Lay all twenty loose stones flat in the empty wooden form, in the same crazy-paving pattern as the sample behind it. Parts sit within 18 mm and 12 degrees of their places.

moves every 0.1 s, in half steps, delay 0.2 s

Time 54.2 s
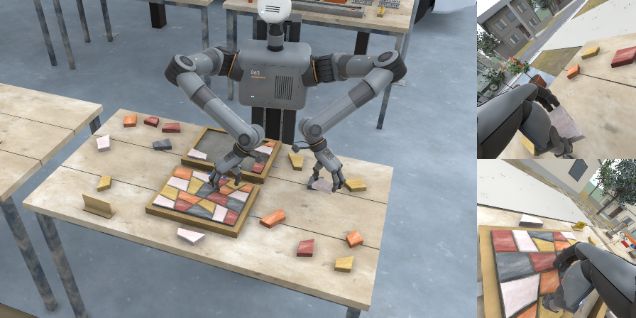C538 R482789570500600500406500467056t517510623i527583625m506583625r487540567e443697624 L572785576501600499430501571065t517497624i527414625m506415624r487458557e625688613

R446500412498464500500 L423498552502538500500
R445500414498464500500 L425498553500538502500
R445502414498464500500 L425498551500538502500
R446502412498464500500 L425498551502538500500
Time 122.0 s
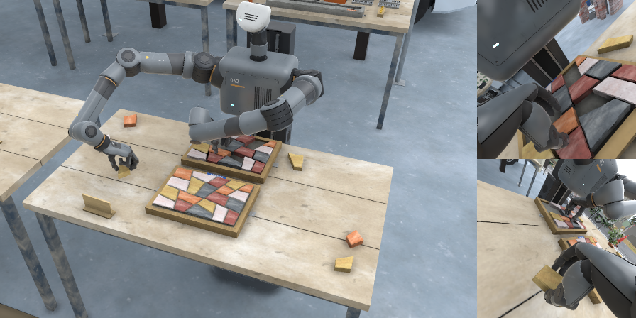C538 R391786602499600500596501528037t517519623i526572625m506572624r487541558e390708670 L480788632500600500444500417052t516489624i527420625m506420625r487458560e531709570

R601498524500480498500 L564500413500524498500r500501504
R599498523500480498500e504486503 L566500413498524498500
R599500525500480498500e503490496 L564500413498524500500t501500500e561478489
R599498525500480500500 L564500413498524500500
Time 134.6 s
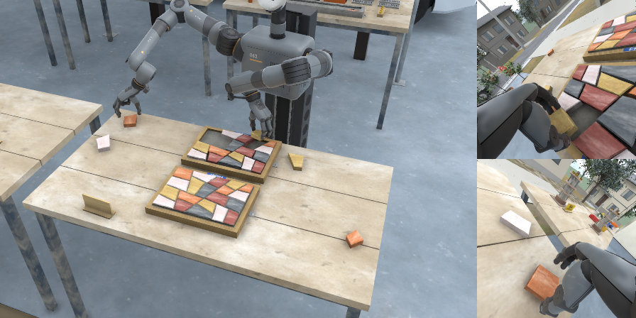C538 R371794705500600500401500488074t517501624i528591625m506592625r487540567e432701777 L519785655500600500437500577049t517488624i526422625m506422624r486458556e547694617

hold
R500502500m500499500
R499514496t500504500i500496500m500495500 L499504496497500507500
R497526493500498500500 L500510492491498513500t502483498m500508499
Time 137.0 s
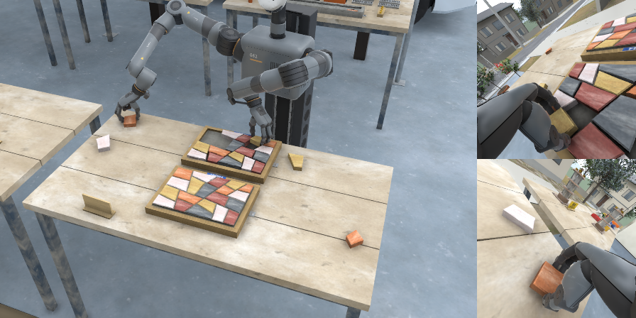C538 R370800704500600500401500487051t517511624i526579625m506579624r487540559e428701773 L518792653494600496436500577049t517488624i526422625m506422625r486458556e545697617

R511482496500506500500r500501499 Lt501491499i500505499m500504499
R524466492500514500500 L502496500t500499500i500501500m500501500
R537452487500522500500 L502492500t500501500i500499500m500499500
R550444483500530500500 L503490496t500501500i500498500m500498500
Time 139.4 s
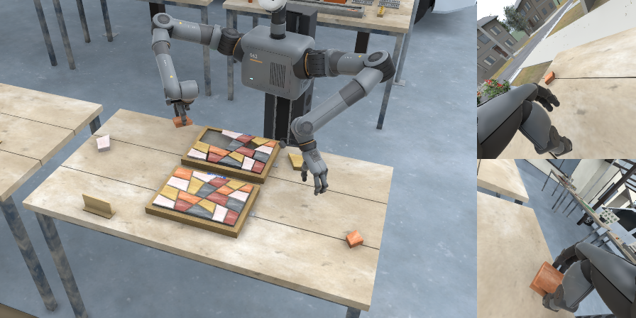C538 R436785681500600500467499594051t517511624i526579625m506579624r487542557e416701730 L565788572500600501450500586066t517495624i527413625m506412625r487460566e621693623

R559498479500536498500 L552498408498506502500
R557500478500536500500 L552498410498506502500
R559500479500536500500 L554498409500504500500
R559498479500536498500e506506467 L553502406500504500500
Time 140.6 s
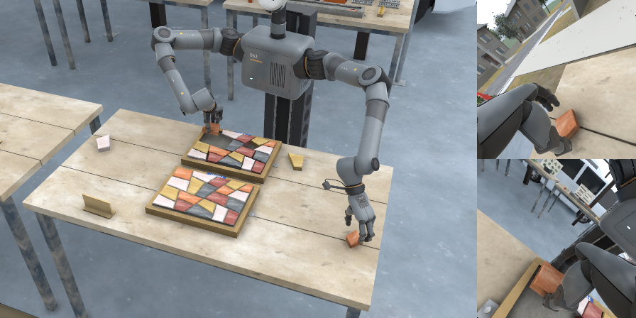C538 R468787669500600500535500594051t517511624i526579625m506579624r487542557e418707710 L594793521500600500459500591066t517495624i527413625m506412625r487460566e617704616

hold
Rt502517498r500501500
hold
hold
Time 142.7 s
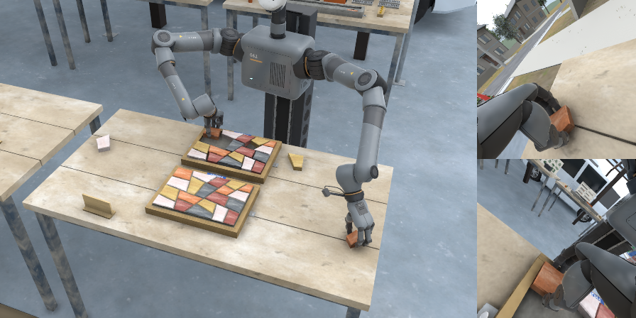C538 R468795672500600500535500594051t517511624i526579625m506579624r486543557e418711710 L594800520500600500460500591040t517483624i526426625m506426624r487460563e614707614

hold
R498500500t501513499i500494499m500493499 L497498504r500499497
Rt500504500i500498500m500498500 L491484515500494500500
R500498500t500499500i500501500m500501500 L480466529500486500500
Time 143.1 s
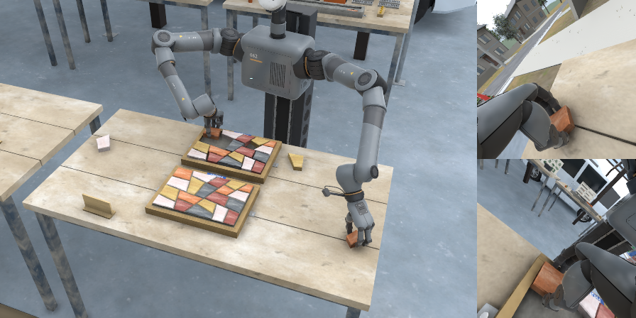C538 R468795672500600500535500594051t517511624i526579625m506579624r486543557e418711710 L594800520500600500460500591040t517483624i526427625m506427625r487460560e614707614

R500494502t500499500i500501500 L466450548500476500500r500499499
R500488502t500499500i500502500m500502500 L454444569500470500500
R500476502t500498500i500502500m500502500 L448448578500464500500
R498468502t500495500i501507500m500507500r500499501 L446458581500462500500
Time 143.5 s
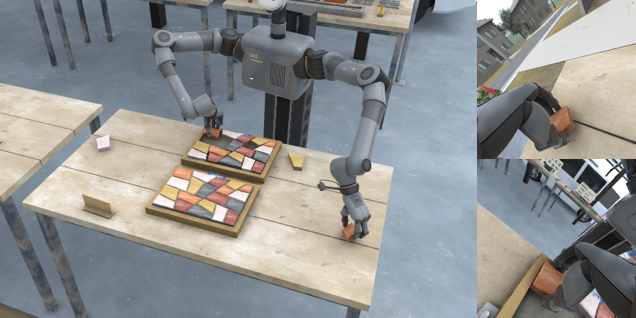C538 R468794672500600500535500594055t517509624i527580625m506580625r486543557e418710710 L589793528500600500448500585040t517483624i526427625m506427625r487458557e616700617

R482476499500496500500t500490500i501511500m500511500r500499505 L444476581500462498500
R462490497500490500500t500487500i501515500m500515500r500497507 L443490583500462498500
R434498493500486500500t500486499m500515499r500498507 L441498582502462500500e468486488
R410500491500480500500t500492499i501506500r500499505e496490520 L441498582502462500500
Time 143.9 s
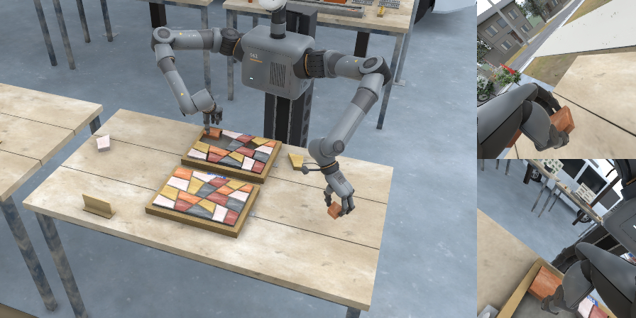C538 R465789671500600500533500594072t517502624i528590625m506590625r487542560e417708713 L577786546500600499426500568040t517483624i526427625m506427625r487458557e615696618

R396500490500476500500i500504500m500505500e499484516 L443498585500462498500
R394500490500476500500i500504500 L443498585500462498500t502483497r500499499
R392500489500476502500r500500501 L443500583502462500500
R390500489500474502500 L443500583502462500500
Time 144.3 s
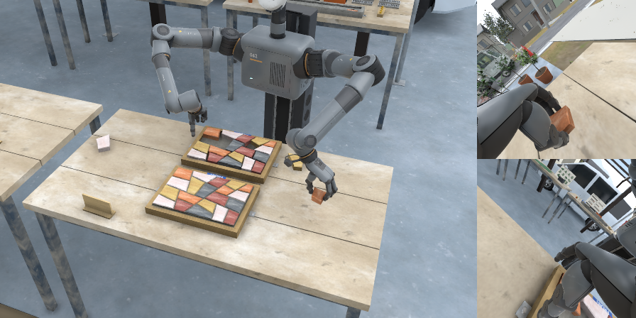C538 R446789669501600500518500598094t516491623i529601625m506602624r487540566e417706717 L565785564500600499410501545040t517483624i526427625m506427625r486458557e607693615

R390500489500474502500 L443500583502462500500
R390500489500474502500 L443500585502462500500
R392500489500474502500 L443500585502462500500
R392502489500474502500 L443500585500462500500
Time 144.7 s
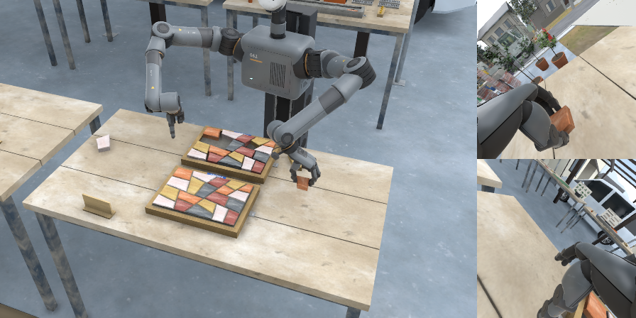C538 R422789667501600500499500600095t516491623i529602625m506603625r487540567e416705719 L553785582500600499401500517040t517483624i526427625m506427625r486457556e598694611

R390502489500474502500 L443500585500462500500e451506489
R390500489500474502500 L443498583502462500500e453506491
R390500489500474502500 L441498582502460502500e457512492
R390502489500474502500 L443500585502460502500e456512494
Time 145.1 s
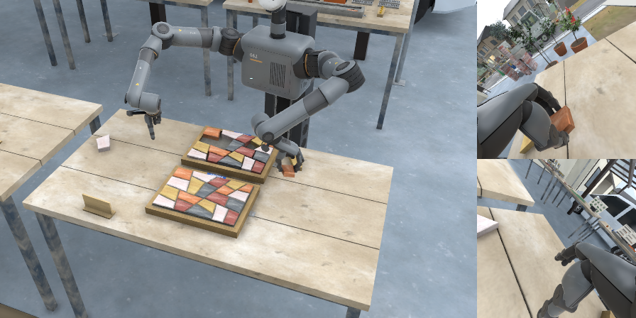C538 R398789665501600500480500598095t516491623i529602625m506602625r487540567e416706718 L541785600500600499401500489040t517483624i526427625m506427625r486457556e587696608

R392502487499474504500 L445500585502462500500
R392502487497474504500 L443500585502462500500
R392510487498476502500 L443500585502462502500
R396518488500476502500 L443500583502462502500
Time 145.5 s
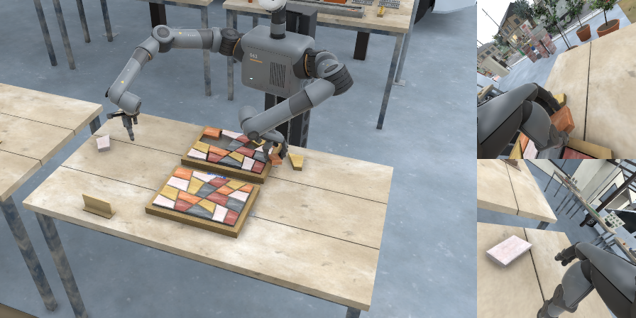C538 R374789662501600500462500592095t516491623i529602625m506602625r487540567e417709713 L528785618500600499408500461040t517483624i526427625m506427625r486457556e578699607

R414522490500480502500 L443500583502462500500
R434520491499484504500 L446500579502464500500e459510502
R458514494499490504500 L456502567502470502500e467506504
R480508496498494502500 L467506553502476502500
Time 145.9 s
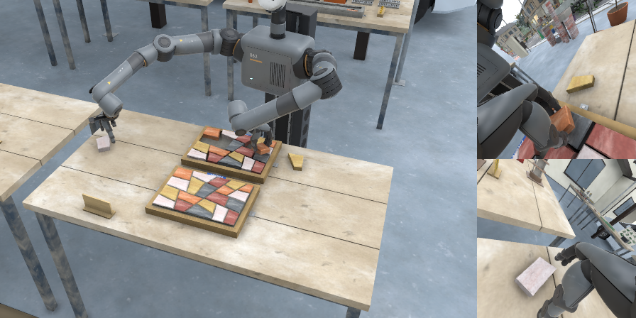C538 R354792660501600501448500586095t516491623i529602625m506602625r487540567e419718704 L516785636501600499423500437040t517483624i526427625m506427625r486457556e569701607

R494504497 L479506533502486502500
R498500498 L489504516502492502500
hold
hold
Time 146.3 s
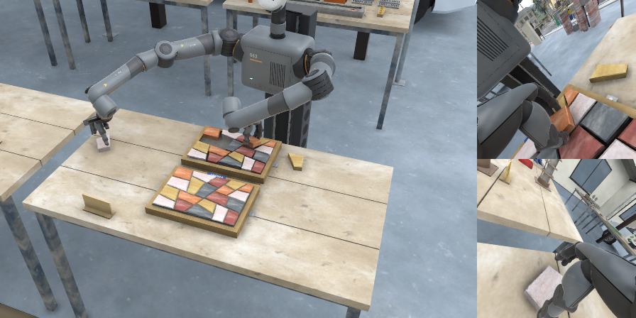C538 R350794660501600500445501583095t516491623i529602625m506602625r487540567e420720703 L510786645500600500433500426040t517483624i526427625m506427625r486457556e565703608

R500500500 L500500502
hold
hold
hold
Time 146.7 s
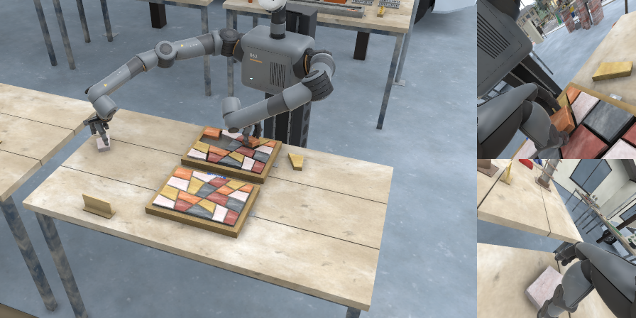C538 R349794659500600500445500583095t516491623i529602625m506602625r487540567e420720703 L510787646500600500434500425040t517483624i526427625m506427625r486457556e565703608

R502514500t500508501i500496500m500495500 L502504502
R502528500 L503510507
R500530500i500496500m500495500 L501514506
R498524502t500504500i500496500m500495500 L500512502
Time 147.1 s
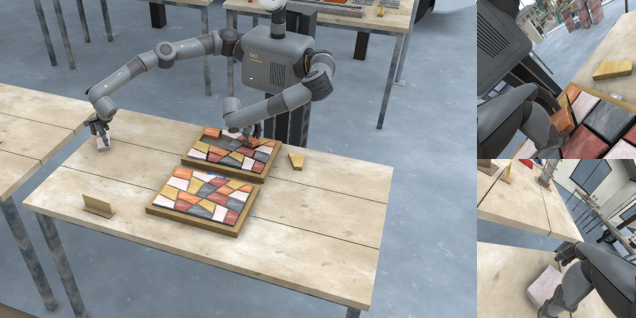C538 R350796659500600500445500583087t517496624i528599625m506600625r487540567e420720703 L510788646499600500434500425040t517483624i526427625m506427625r486457556e565703608

R500516500t500504500i500496500m500495500 L500510500
R500510502t500499500i500496500m500495500 L502510500
Rt500503500i500501500m500499500 L502508500
Rt500511501i500498501m500497500r500500498 L500504500
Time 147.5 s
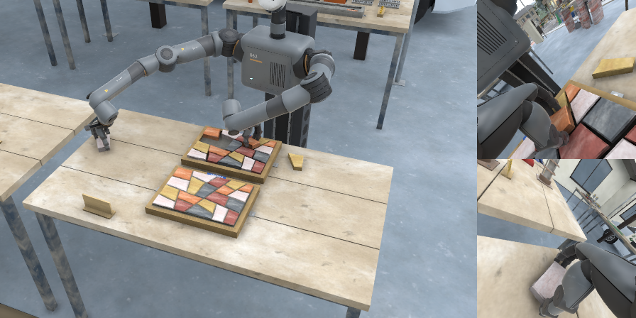C538 R349800659500600500445500583080t517498623i528595625m506595625r487540567e421724701 L510791646500600500434500425040t517483624i526427625m506427625r486457556e564705607

Rt501518501i500494501m500494500r500500497
Rt501518501m500492500r500500497 L500500500
Ri500493501m500491500r500500497
Rr500500497
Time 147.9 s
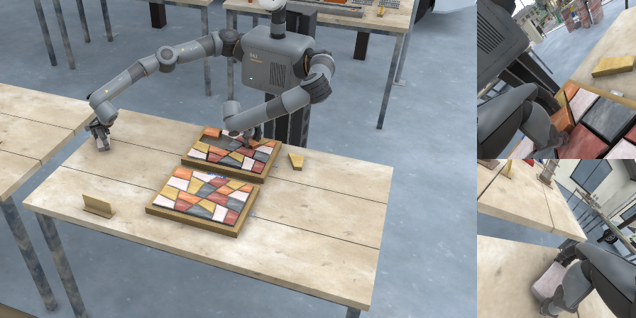C538 R349801659500600500445500583078t517501624i528595625m506595624r487540564e421724701 L510791646500600500434500425040t517483624i526427625m506427625r486457556e564706607

Rr500500497
Rr500500497 Lt503483497m500508498
R502498500502502500500 Lt502487498i500506499m500506499
R512484500502508500500r500501497 Lt500496500i500502500m500502500
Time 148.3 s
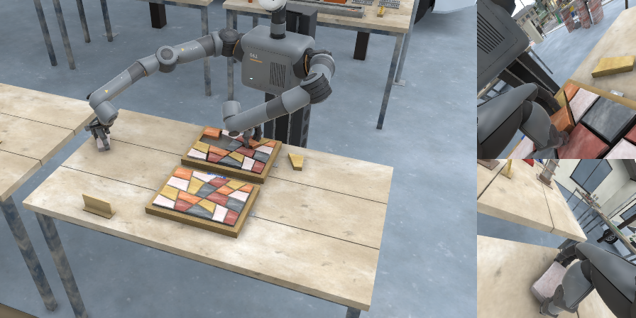C538 R349801660500600500445500583077t517501624i528595625m506595624r487540560e421724701 L510791646500600500434500425040t517483624i526427625m506427625r486457556e564706607

R525468499500514500500 L500498500t499500500i500499500m500499500
R541452498500522502500 L502494500t499501500i500499500
R557442499500530500500r500501499 L504488501t500502500i500498500m500498500
R565446498500534500500 L511484498500504500500t500502500i500498500m500498500
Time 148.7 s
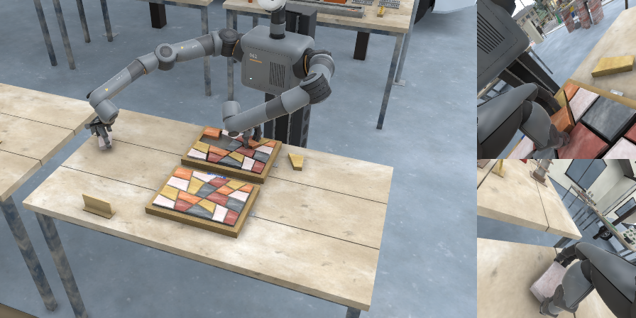C538 R353797659500600500451500587077t517501624i528595625m506595625r487541558e420722702 L510791646500600500434500425043t517485624i526426625m506426625r486457556e564706607

R568456497500538498500 L520484494500512498500t500505500i501493500m500494500r500501503
R568474497500538498500 L533490486500520498500t500509500i501489500m500489500r500502506
R568490497500538498500 L543496480500528500500t500510499i501487499m500487499r500503506
R567498499500538498500e499494504 L551500479500532500500r500502506
